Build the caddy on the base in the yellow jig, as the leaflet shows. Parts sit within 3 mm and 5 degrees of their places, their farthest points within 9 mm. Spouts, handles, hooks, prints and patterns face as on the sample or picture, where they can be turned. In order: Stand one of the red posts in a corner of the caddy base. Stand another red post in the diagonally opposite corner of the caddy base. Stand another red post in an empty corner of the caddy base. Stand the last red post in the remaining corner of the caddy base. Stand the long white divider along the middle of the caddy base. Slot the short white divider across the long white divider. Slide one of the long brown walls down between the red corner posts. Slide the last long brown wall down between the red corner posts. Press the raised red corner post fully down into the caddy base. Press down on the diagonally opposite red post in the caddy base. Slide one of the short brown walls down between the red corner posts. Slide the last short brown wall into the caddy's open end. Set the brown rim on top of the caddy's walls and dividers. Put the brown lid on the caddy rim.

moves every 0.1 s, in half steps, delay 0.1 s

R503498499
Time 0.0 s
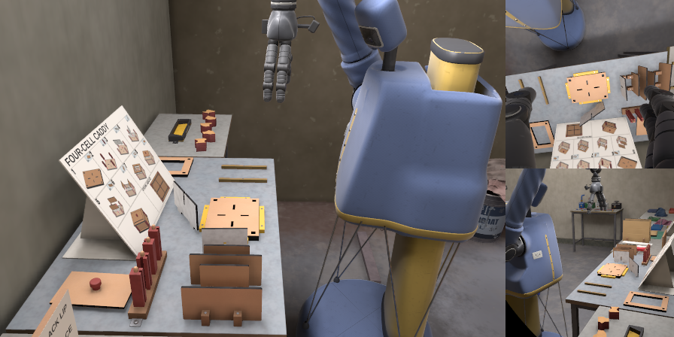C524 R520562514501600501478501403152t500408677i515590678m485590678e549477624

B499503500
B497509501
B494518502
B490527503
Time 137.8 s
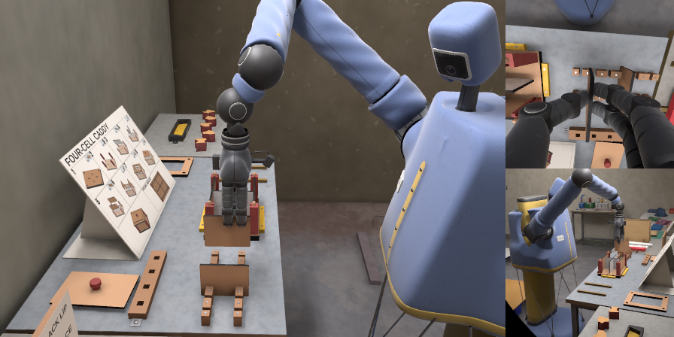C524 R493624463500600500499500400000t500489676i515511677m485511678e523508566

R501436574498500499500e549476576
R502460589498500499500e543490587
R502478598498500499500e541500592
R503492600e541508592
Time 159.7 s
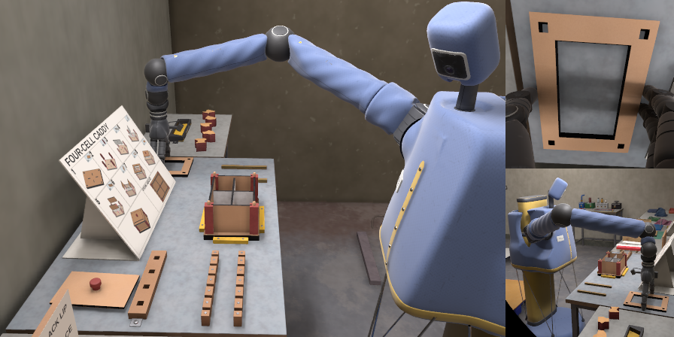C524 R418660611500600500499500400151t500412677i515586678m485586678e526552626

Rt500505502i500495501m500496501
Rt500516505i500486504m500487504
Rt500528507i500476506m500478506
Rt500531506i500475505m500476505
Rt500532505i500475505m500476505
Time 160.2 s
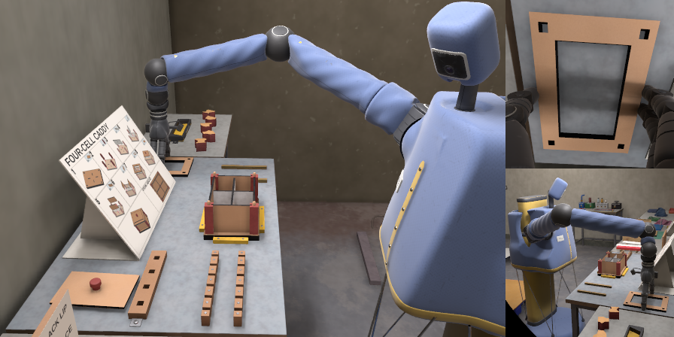C524 R418660611500600500499500400147t500414677i515584679m485584679e526552626

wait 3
R502478501
R505456503
R525434504500498500500
R548424502500496500500
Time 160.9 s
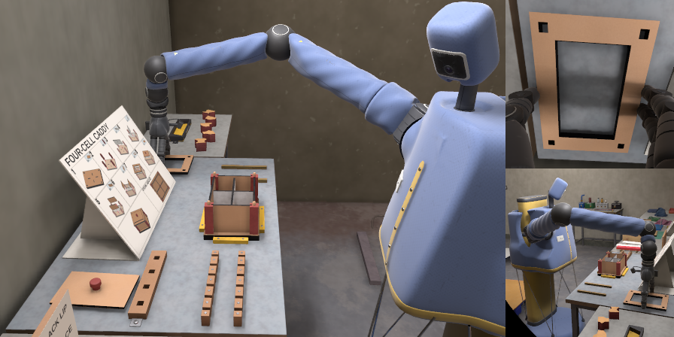C524 R418656612500600500499500400147t500414677i515584679m485584679e527550626

R577432499500494500500e561462540
R597446495500492500500e572468552
R606456493499492497500e578480558
R608458494499492497500e580482554
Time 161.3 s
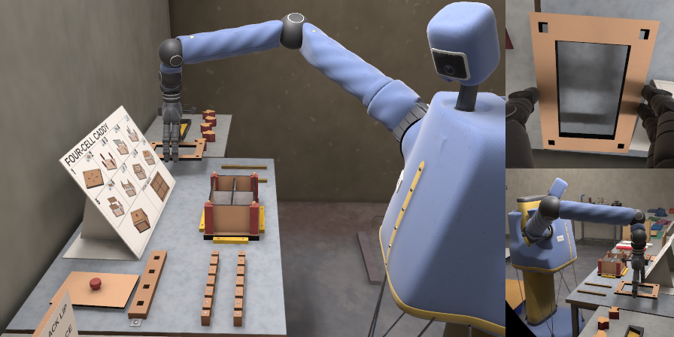C524 R433643612499600501503501400147t500414677i515584679m485584679e541542635

R606458489499490497500e579486549
R606456482499486497500e576488545
R602458466499480497500e569490537
R599460451499474497500e561484526
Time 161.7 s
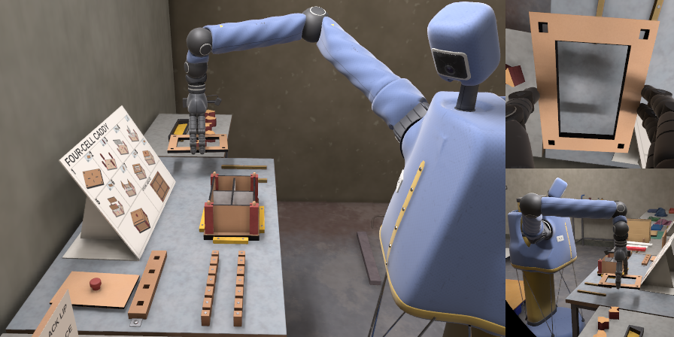C524 R455634610499600501511501401147t500414677i515584679m485584679e559538646

R586466431499466497500e549456500
R574470416499460497500e539428477
R560474403499454497500e520436470
R549480395499452497500e501460471
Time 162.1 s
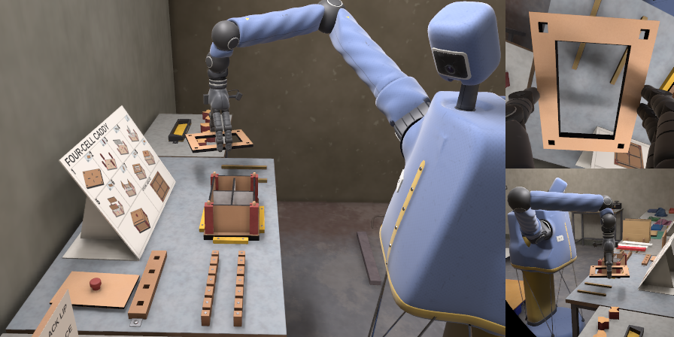C524 R474628598499600501534501406147t500414677i515584679m485584679e571528647

R534488389499450497500e481474470
R524490387498448499500e471476465
R518490384498448499500e464474460
R517492381498448499500e458476454
